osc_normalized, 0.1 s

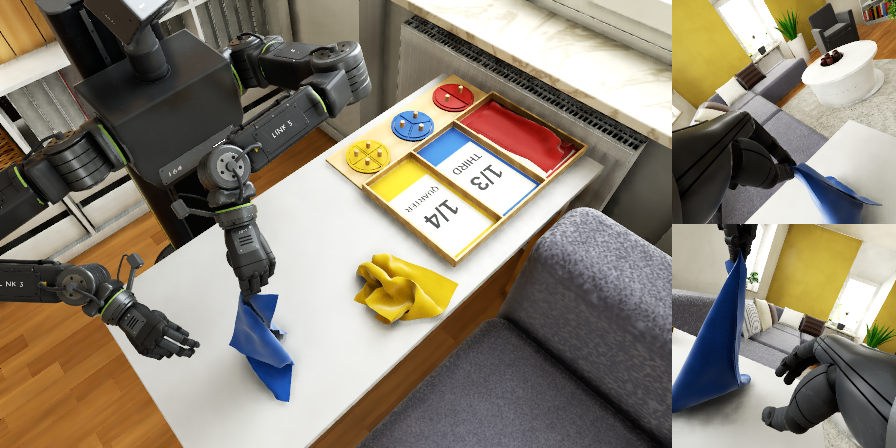R 445 -259 115, 41 40 -82, 91 -8 41, 34, tips 12 16 104, 20 63 105, 5 62 105, -8 34 56, -18 33 50. L 513 -145 238, 12 -22 -97, -95 27 -18, 0, tips 9 -37 104, 15 -42 105, 5 -38 53, -9 -36 47, -18 -35 43. Base. Camera 896 -265 926, -45 37 -81, 69 73 -5

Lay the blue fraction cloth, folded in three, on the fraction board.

[0.019, 0.025, 0.005, 0.081, -0.002, -0.051, 0.16, 0.000, 0.000, 0.000, 0.000, 0.000, 0.000, 0.000, 0.000, 0.000, 0.000, 0.000, 0.000, 0.000, 0.000, 0.000, 0.000, 0.000, 0.000, 0.000, 0.000, 0.000, 1.00, 0.000, 0.000, 0.000, 0.000, 0.000, 0.000, 0.000, 0.000, 0.000, 0.000, 0.000, 0.000, 0.000, 0.000, 0.000, 0.000, 0.000, 0.000]
